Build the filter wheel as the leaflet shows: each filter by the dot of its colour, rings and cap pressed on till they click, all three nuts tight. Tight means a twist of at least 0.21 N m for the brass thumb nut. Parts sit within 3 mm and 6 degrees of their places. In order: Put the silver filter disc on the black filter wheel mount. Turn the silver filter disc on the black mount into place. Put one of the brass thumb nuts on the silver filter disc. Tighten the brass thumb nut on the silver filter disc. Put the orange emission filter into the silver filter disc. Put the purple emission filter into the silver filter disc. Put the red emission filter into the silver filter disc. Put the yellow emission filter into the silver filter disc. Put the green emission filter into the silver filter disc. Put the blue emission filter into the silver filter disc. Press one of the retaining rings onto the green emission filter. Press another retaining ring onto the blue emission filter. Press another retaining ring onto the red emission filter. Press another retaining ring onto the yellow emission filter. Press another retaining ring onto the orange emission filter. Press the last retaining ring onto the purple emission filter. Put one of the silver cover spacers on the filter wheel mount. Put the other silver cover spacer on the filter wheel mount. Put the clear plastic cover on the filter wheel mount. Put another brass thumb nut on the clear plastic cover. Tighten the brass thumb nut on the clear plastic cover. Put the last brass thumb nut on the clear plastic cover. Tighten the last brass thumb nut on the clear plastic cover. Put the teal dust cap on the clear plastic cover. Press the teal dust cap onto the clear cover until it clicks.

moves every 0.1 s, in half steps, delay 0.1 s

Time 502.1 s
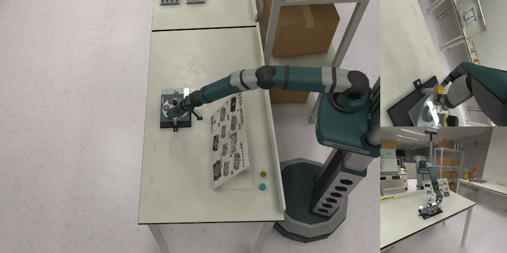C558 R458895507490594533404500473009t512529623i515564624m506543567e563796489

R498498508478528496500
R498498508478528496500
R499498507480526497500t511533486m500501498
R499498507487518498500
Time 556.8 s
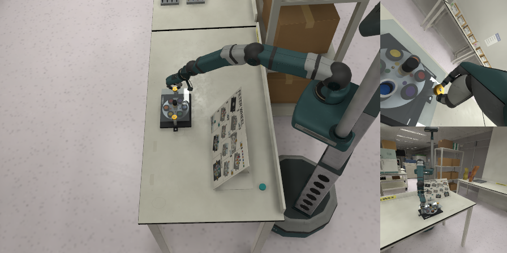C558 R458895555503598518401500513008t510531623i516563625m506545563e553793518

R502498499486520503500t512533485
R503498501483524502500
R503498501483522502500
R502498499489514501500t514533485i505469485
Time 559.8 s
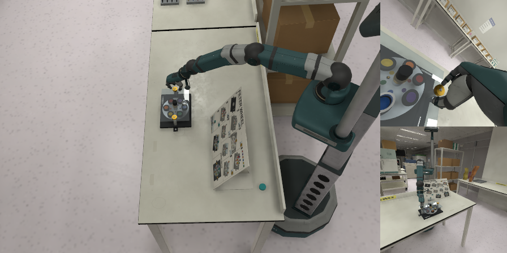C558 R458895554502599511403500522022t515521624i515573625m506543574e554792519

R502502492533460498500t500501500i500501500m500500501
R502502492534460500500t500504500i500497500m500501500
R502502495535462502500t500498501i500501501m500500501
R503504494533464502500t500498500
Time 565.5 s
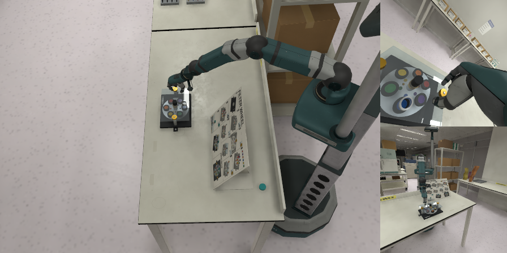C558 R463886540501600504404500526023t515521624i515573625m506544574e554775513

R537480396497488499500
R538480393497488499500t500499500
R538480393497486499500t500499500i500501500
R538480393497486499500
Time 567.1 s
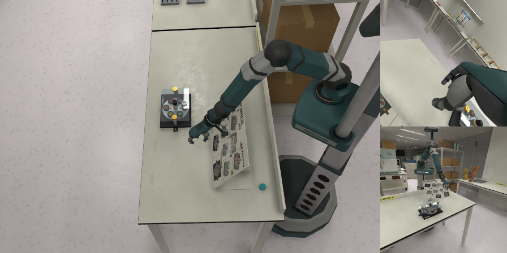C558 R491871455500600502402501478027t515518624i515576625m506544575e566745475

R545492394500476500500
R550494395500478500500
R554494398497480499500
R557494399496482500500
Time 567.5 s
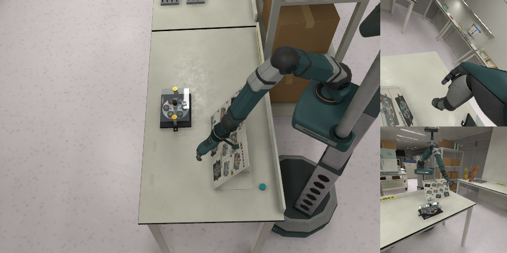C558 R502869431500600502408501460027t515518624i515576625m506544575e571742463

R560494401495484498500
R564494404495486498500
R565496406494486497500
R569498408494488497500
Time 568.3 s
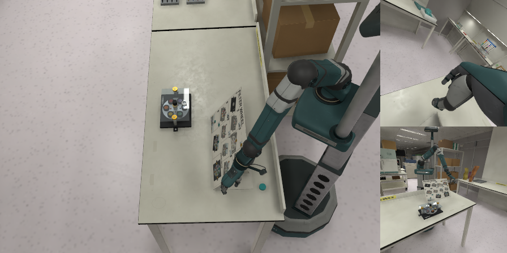C558 R526868395504600494417500444027t515518624i515576625m506544575e581740447

R589516438492492493500
R592530468493494495500
R592544502493496495500
R578552539495502496500
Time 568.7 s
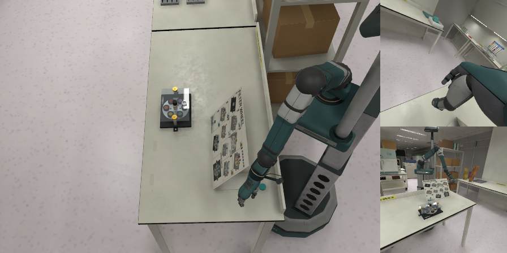C558 R547874386508599489420500440027t515518624i515576625m506544575e588742439

R563554566496504497500
R549554582499506498500
R541554589500508500500
R536552592500510500500
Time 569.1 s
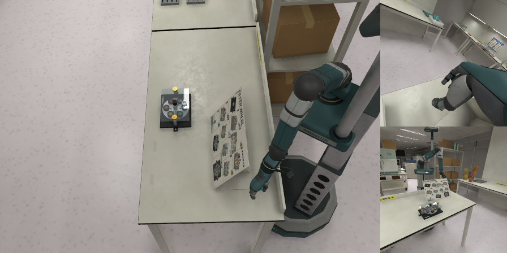C558 R557884399509599487418500443027t515518624i515576625m506544575e586745437

R533554589500510500500
R530564580502508499500
R524568565502508499500
R514546538
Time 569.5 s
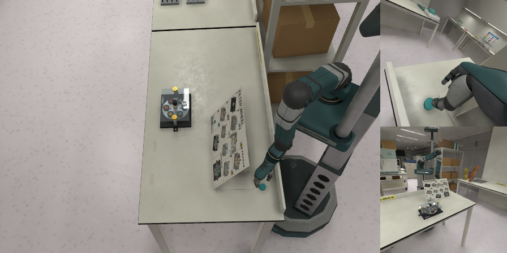C558 R564896416508599487414500448027t515518624i515576625m506544575e578755436

R503518514
R499502503
hold
hold
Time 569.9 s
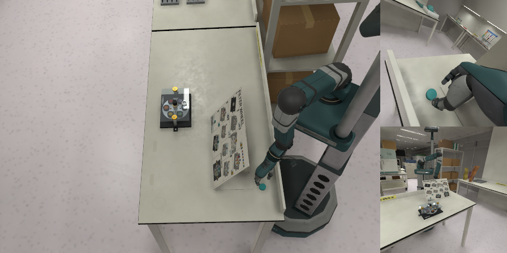C558 R565900419508599487414500450027t515518624i515576625m506544575e575761435

hold
hold
R500512496
R500524491500498500500
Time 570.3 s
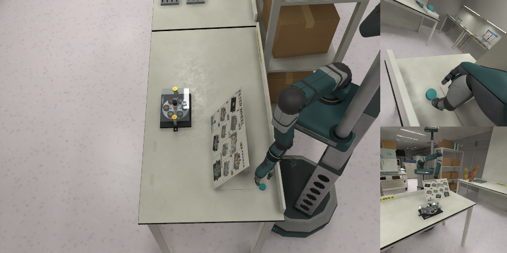C558 R565900419508599487414500450027t515518624i515576625m506544575e575761435

R501532488
R500534491
R501532497
R500530500
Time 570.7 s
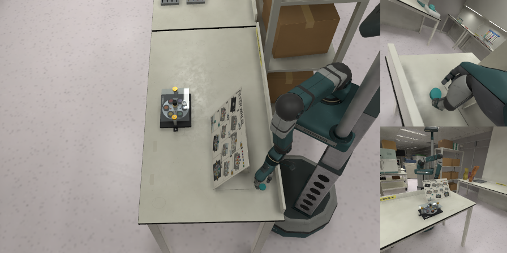C558 R565907417508599487414501449027t515518624i515576625m506544575e574767433

R500524500
R500518500
R500510500
hold
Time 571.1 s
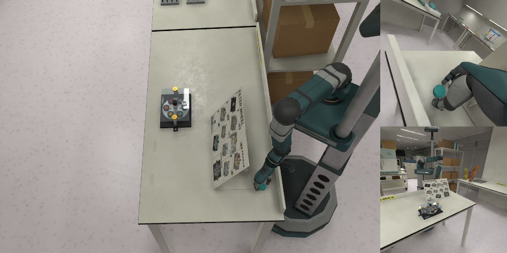C558 R565912417509599487414501449028t515518624i515576625m506544575e572773432

R501500502
Rt500505500i499496500
hold
Rt500505500i500496500
Rt500504500i500496500
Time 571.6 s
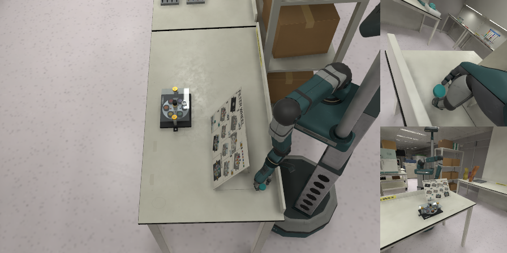C558 R565912417509599487414501449023t515521624i515574625m506544575e572773432

Rt500504500i500496500
Rt500504500i500496500
Rt500504500i500496500
Rt500505500i500496500
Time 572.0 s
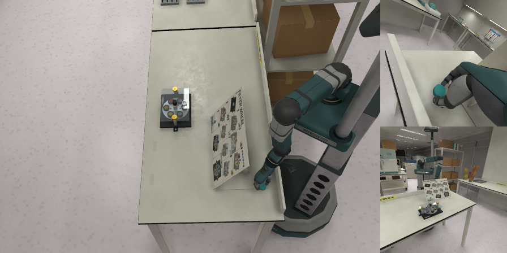C558 R565912417509599487414501449018t515524625i515569625m506544574e572773432

Rt500503499i500498499m500500499
Rt501507498i501494499m500500497
Rt501508498i501493499
Ri501493499m500500497
Rt500506499i501494499m500500497
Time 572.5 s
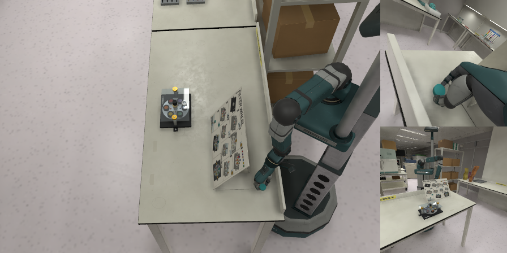C558 R565912417508599487414501449016t515526624i515569625m506544572e572773432

Rt500503499i500497499m500500497
Rm500500497
Rm500500497
R501492497500500500500m500500499
R499456489500498500500
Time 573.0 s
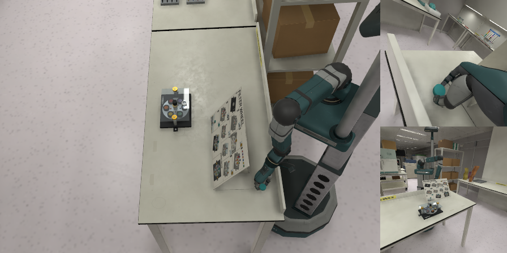C558 R565912417508599487414501449017t515525624i515569625m506544567e572774432

R494416476502496499500
R491398459503494496500
R490400444504492495500
R485404435504490495500
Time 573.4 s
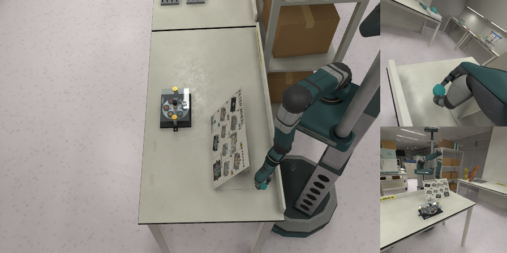C558 R564895411510599488416502446017t515525624i515569625m506544568e578758434

R483404434506492494500
R472406440506496494500
R455408451504500495500
R433420468504506498500
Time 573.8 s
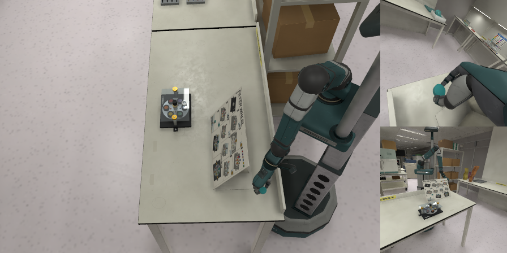C558 R558876399514599493418507443017t515525624i515569625m506544568e589739440

R414436488502512499500
R399454507502518499500
R392470522500520500500
R390484537500522500500
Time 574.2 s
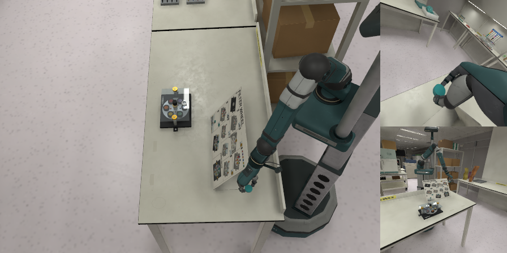C558 R540863397515599492413509451017t515525624i515569625m506544568e590733448

R391494546498522501500
R393498554499520503500
R397500563499520503500t500505499i501495499
R405502572499522503500i501494499m500500499
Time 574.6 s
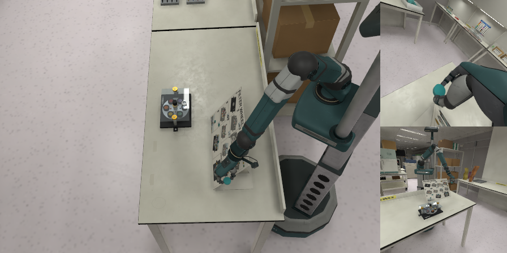C558 R518862406513599490407509465017t515525624i515569625m506544568e582736453

R411506580499522503500t500506499i501493499m500501498
R421506589499522503500t501507499m500500497
R431508599499522503500m500500497
R445510607500522504500m500501497
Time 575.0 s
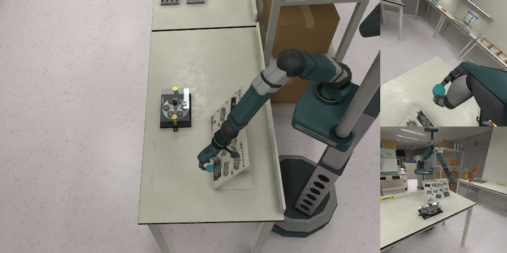C558 R500863423510599487402508480016t515525624i515569625m506544565e574740460

R455512611500522504500t500507499i501493498
R466516614499522503500
R474516616499522503500t500506499i501494499
R477518617499522503500t500507499
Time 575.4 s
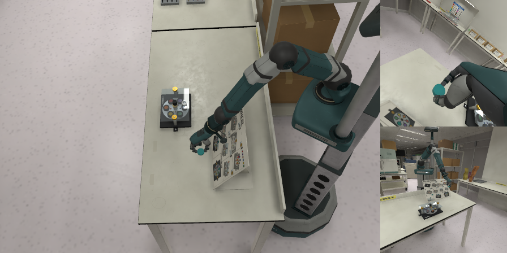C558 R492866446506599485400506496017t515525624i516568625m506545563e569742470

R477518617499522503500t500506499m500499501
R477520617499522503500t500505499i500495499
R474522616501522502500i500494499
R474526616501522502500t501506499i501493499
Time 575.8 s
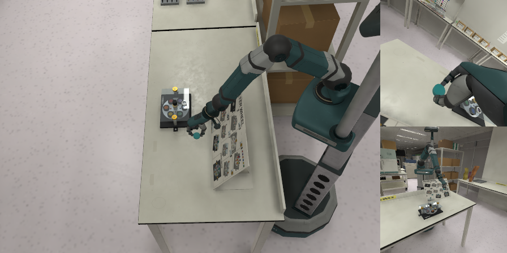C558 R487870472501599484401504515016t515526624i515569625m506544564e564745483

R472526616501522502500i501493498
R471526614502520504500t501508498i501492498m500501499
R470528612502520504500
R468530613502520504500
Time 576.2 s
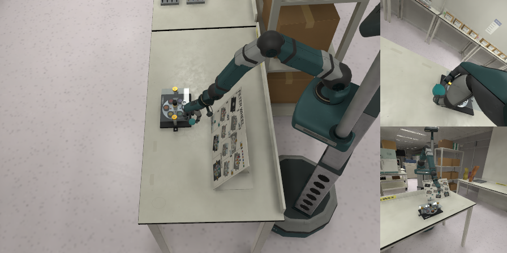C558 R482875492498599485404502527016t515525624i515568625m506545563e561749491

R467532611501520502500
R466532609501518502500
R468532608501518502500
R468536604502516504500
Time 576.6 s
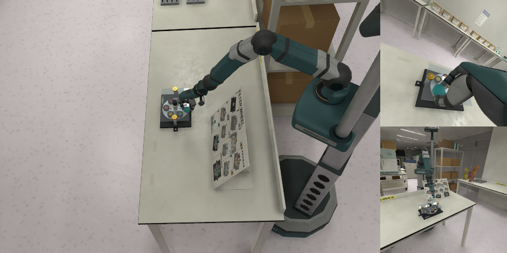C558 R475882515495599485409502540016t516526624i515568625m506545563e557758502

R473540592502514504500
R484528559
R495510525
Rt500507499i501494499
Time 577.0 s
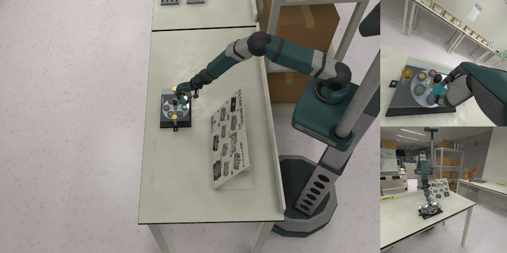C558 R470889530493599486412500548016t516526624i515568625m506545563e555769511

Rt500504500i501496500m500499501
Rm500499503
Ri500496499m500499504
hold
